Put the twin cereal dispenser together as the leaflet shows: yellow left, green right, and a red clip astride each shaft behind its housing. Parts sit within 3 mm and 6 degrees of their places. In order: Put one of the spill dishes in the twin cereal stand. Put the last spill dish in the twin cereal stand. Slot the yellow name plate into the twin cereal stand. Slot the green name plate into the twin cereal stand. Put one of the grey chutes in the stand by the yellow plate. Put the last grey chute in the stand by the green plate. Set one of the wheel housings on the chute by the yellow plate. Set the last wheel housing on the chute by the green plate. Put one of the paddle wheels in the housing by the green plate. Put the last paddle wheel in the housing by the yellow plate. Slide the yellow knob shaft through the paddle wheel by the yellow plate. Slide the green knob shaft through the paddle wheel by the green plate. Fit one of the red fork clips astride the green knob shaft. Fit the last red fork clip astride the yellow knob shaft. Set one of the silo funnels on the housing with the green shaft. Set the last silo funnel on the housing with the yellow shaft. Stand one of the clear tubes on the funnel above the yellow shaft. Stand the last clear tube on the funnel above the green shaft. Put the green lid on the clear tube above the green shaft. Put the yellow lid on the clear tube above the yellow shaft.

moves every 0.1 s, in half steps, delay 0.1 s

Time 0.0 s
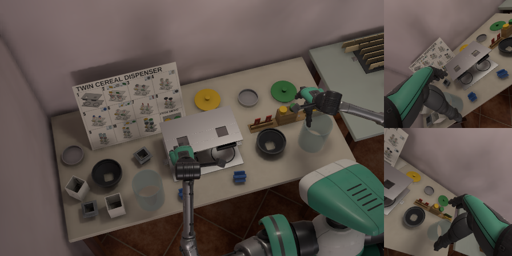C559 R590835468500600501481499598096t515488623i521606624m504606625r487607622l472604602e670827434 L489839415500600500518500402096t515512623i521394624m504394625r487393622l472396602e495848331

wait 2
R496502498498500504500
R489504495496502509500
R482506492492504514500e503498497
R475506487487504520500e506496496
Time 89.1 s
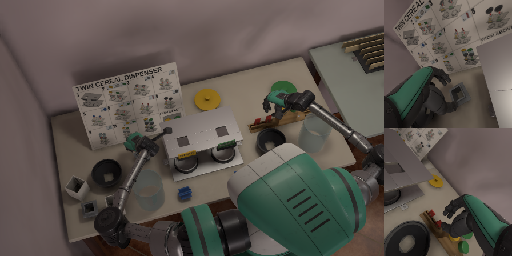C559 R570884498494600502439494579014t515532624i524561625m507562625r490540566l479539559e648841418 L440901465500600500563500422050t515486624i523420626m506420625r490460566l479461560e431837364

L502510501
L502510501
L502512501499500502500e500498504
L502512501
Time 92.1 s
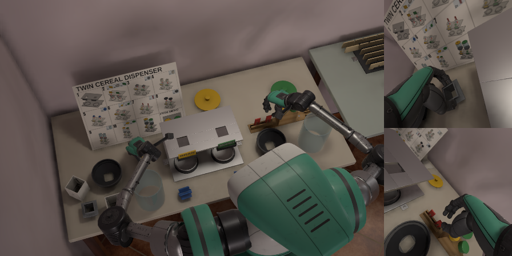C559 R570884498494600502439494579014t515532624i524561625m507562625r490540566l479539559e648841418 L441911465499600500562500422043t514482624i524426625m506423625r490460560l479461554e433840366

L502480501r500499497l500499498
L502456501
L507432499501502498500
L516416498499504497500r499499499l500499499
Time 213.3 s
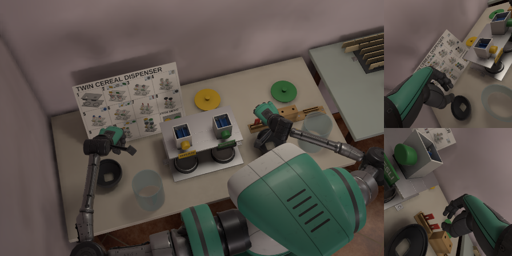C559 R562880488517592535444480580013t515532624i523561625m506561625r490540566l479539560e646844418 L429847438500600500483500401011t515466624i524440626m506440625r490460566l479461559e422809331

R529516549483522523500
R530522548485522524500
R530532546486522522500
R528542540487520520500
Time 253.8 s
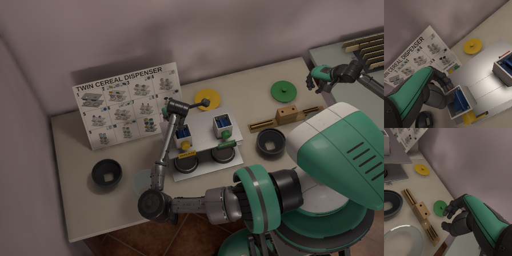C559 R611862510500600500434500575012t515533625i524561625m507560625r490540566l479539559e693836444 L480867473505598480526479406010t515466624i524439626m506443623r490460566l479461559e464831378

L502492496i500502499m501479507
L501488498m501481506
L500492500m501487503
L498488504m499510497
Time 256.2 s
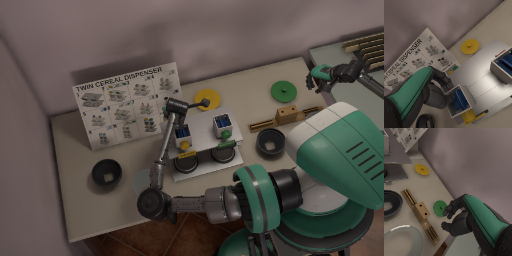C559 R611862510500600500434500575012t515533625i524561625m507560625r490540566l479539559e693837444 L481866473505598479521479405011t515466624i524440625m506442624r490460566l479461559e464831379

Lm500496502
hold
Lm500495503
L502512496m500494503
L500516496
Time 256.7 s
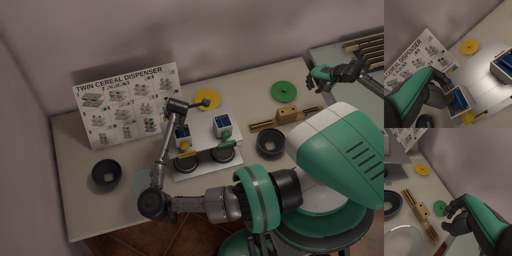C559 R611862510500600500434500575012t515533625i524561625m507560625r490540566l479539559e693837444 L481866473505598479521479405010t515466624i524440626m506442624r490460566l479461559e464831379

L499520493m501493503
L499524493i500499500m501492504
hold
Lm501489506
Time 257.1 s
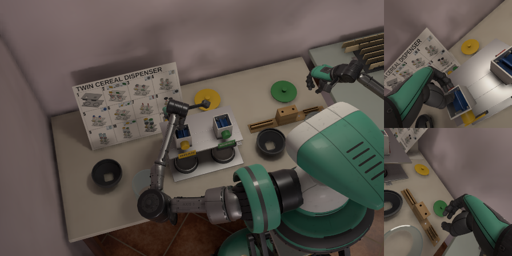C559 R611862510500600500434500576012t515533625i524561625m507560625r490540566l479539559e693837444 L481867473504598480522480405010t515466624i524439626m506444622r490460566l479461559e464831378

Lm501488507
Li499501499m501487507
Lm501486508
L502508494i499502499m501485508
L501498494i500502500m501484509
L500490496m501484507
L501486498m500486506
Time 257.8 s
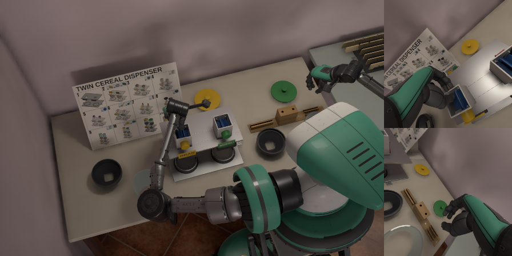C559 R611862510500600500434500575012t515533625i524561625m507560625r490540566l479539559e693837444 L481866472504598480522479405011t515466624i523439625m506441625r490460566l479461559e464830378

L500488500
L499490502m500504498
L488482508i500499500m500511495
L477474518m500511495
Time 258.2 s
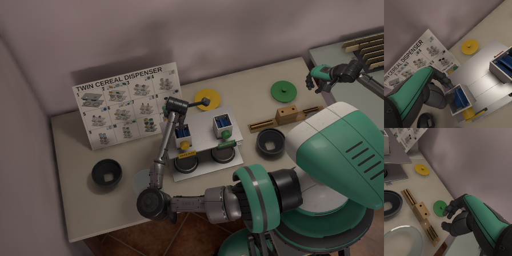C559 R611862510500600500434500575012t515533625i524561625m507560625r490540566l479539559e693837444 L481864472505598478521478405017t515466624i523441625m507429631r490460566l479461559e464830379

L473472523
L474476519
L485484511
hold
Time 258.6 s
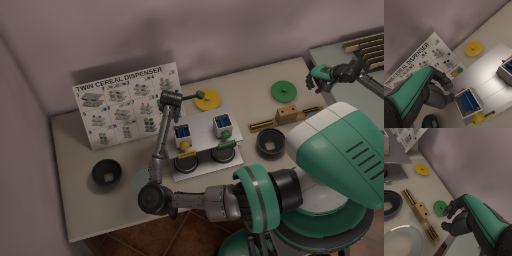C559 R611862510500600500434500575012t515533625i524561625m507560625r490540566l479539559e693837444 L476858476505598478521478405012t515466624i523440625m507439626r490460566l479461559e464830383

hold
hold
L509510493
L521520487
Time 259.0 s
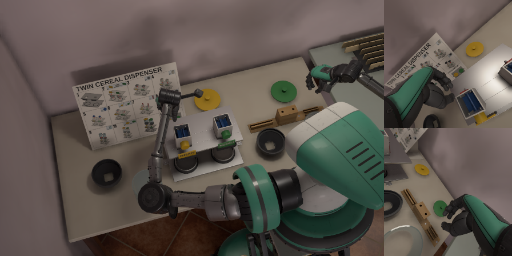C559 R611862510500600500434500575012t515533625i524561625m507560625r490540566l479539559e693837444 L475857477505598479521478405012t515466624i523440625m507439626r490460566l479461559e464830384

L527524483
L525524482
L518524488
L509524493
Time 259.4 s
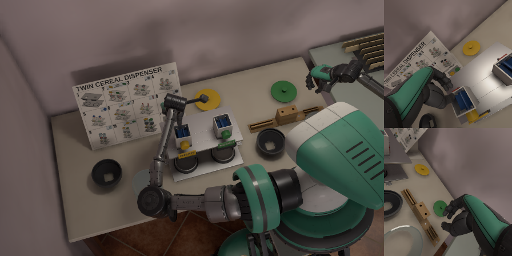C559 R611862510500600500434500575012t515533625i524561625m507560625r490540566l479539559e693837444 L480862474505598479521478405012t515466624i523440625m507439626r490460566l479461559e464830380

L503520497
L501514498
L501510498
L501512498
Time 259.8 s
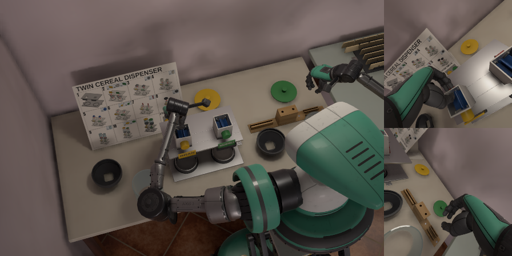C559 R611862510500600500434500575012t515533625i524561625m507560625r490540566l479539559e693837444 L481866473505598479521478405011t515466624i523440625m507441625r490460566l479461559e464831379

Li501500501
Lm500497501
Lm500496502
Li500499500m500495502
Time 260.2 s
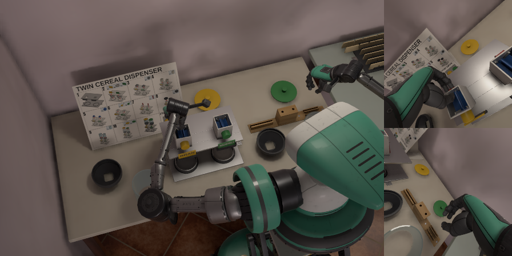C559 R611862510500600500434500575012t515533625i524561625m507560625r490540566l479539559e693837444 L481866473505598479521479405010t515466624i524440626m506443624r490460566l479461559e464831379

Lm500495503
L500512496m500494503
L500516496m500494504
L501520494m500493504
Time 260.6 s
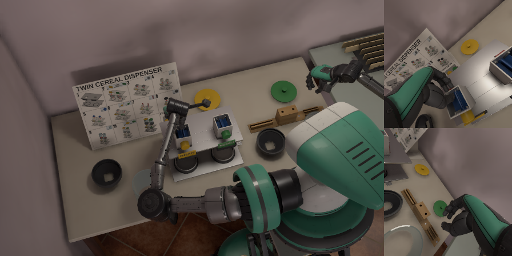C559 R611862510500600500434500575012t515533625i524561625m507560625r490540566l479539559e693837444 L481867473505598480521479405010t515466624i524439626m506443623r490460566l479461559e464831378

L501522494m500492505
L501522494m500490505
L501522492496502498500i500501500m500489506
hold
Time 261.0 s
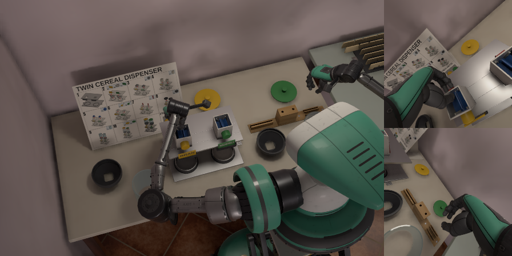C559 R611862510500600500434500576012t515533625i524561625m507560625r490540566l479539559e693837444 L481867473504598480522480404010t515466624i524439626m506444622r490460566l479461559e464831378

Lm501487507
Li500502499m501487507
L501514494m501486508
L501504494m501485508
L501494494i499502499m501485507
